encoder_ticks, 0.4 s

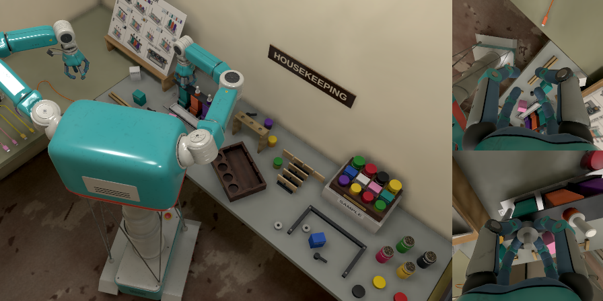R joints 85 29 -71 72 87 -90 -119, 532 -89 152, 0 0 -100, -100 4 0, 29, tips 0 -21 123, 22 0 123, 0 21 123, -21 0 123. L joints 103 88 -88 122 -69 85 106, 369 321 270, -1 -1 -100, 60 80 -1, 35, tips 0 24 123, 24 0 123, 0 -24 123, -24 0 123. Torso joints 429. Base. Camera -728 -468 1545, 55 8 -83, 19 -98 4
3014,2383,1239,2869,3037,1026,696,29,0,-21,123,22,0,123,0,21,123,-21,0,123,3225,3048,1043,3441,1267,3011,3258,35,0,24,123,24,0,123,0,-24,123,-24,0,123,429,0,0,2048

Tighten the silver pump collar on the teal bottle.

3014,2384,1239,2870,3037,1026,697,11,0,-12,119,9,0,118,0,6,117,-7,0,117,3225,3049,1043,3441,1267,3011,3258,35,0,24,123,24,0,123,0,-24,123,-24,0,123,429,0,0,2048
